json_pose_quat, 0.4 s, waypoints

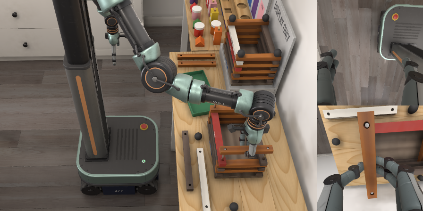R 515 -512 975, -1 3 -100, 0 100 3, 18, tips 0 -18 145, 12 16 147, -12 17 146. L 0 300 677, 0 0 -100, 0 -100 0, 126, tips 0 75 145, 12 -74 147, -12 -74 147. Base. Camera 197 -1204 2044, 2 64 -77, 100 -2 1
{"right": {"position": [0.515, -0.512, 0.975], "rotation": [0.003, -0.001, -1.000, -0.013], "gripper": 0.018, "thumb": [0.000, -0.018, 0.145], "index": [0.012, 0.016, 0.147], "middle": [-0.012, 0.017, 0.146]}, "left": {"position": [0.000, 0.300, 0.677], "rotation": [0.001, -1.000, 0.000, 0.001], "gripper": 0.126, "thumb": [0.000, 0.075, 0.145], "index": [0.012, -0.074, 0.147], "middle": [-0.012, -0.074, 0.147]}, "base": [0.000, 0.000, 0.000]}

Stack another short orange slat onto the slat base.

{"right": {"position": [0.515, -0.512, 0.965], "rotation": [0.002, -0.001, -1.000, -0.013], "gripper": 0.003, "thumb": [0.000, 0.009, 0.131], "index": [0.012, -0.007, 0.136], "middle": [-0.012, -0.007, 0.135]}, "left": {"position": [0.000, 0.299, 0.678], "rotation": [0.001, -1.000, 0.000, 0.000]}, "base": [0.000, 0.001, 0.000]}
